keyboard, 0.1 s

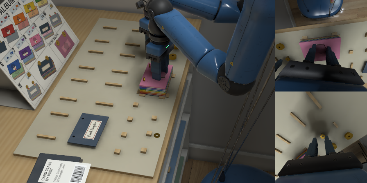R 37 866 1378, 0 100 0, 73 0 68, 26. L 52 859 1214, 0 100 0, -53 0 -85, 35. Base. Camera 918, -1 61 79, 100 2 0

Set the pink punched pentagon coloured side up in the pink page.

L> z15
